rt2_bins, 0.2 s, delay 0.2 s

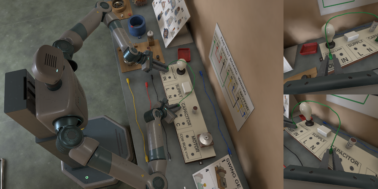R 622 -51 61, 63 37 -68, 51 -86 0, 14. L 618 219 61, 76 -19 -63, -25 -97 0, 18. Base. Camera 405 -684 1555, 2 45 -89, 98 -20 -8

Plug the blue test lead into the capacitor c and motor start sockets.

0 127 127 129 128 128 128 208 127 128 130 128 128 128 206 128 128 128
